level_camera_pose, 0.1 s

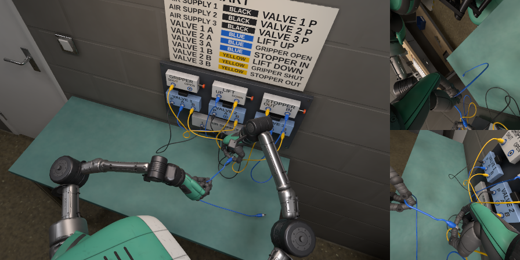R 133 878 510, 9 94 -32, -64 30 71, 1, tips 17 35 106, 19 57 107, 6 45 63, -10 43 56, -22 41 51. L 36 873 422, 65 48 59, -33 -52 79, 0, tips 14 -43 125, 24 -48 125, 6 -48 125, -10 -43 56, -22 -41 51. Base. Camera 1104, -1 80 59, 100 1 0
R533719377509594468436530571001t500500500i500500500m500500500r500500500l500500500 L509718355565548559467448579000t500500500i500500500m500500500r500500500l500500500 B500500500

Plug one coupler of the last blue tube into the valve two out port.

R533719378509594468436530571000t500508497i502490494l501500501 L508718355t502487496i498506497m499506497l501501501
